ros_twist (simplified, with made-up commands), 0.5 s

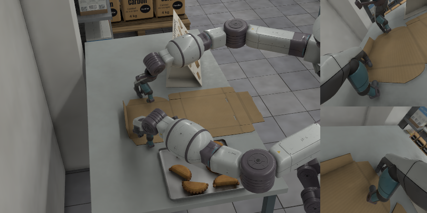R 985 -155 9, -13 14 -98, 67 -71 -19, 32, tips 24 23 134, 23 98 137, 9 54 93. L 943 143 8, 9 -10 -99, -68 72 -13, 34, tips 22 -20 137, 24 -95 138, 8 -54 93. Base. Camera 626 1461 1195, 14 -79 -60, -99 -14 -5

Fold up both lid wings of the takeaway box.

right_twist: {linear: {x: -0.008, y: 0.029, z: 0.005}, angular: {x: -0.12, y: -0.14, z: 0.00}}
right_gripper: {position: 0.021}
right_thumb: {thumb_x: 0.000, thumb_y: 0.000, thumb_z: 0.000}
right_index: {index_x: 0.002, index_y: -0.011, index_z: -0.003}
right_middle: {middle_x: 0.000, middle_y: 0.000, middle_z: 0.000}
left_twist: {linear: {x: 0.004, y: -0.017, z: 0.006}, angular: {x: 0.14, y: 0.12, z: -0.01}}
left_gripper: {position: 0.021}
left_thumb: {thumb_x: 0.005, thumb_y: -0.004, thumb_z: -0.003}
left_index: {index_x: 0.000, index_y: 0.000, index_z: 0.000}
left_middle: {middle_x: 0.000, middle_y: 0.000, middle_z: 0.000}
cmd_vel: {linear: {x: 0.000, y: 0.000}, angular: {z: 0.000}}
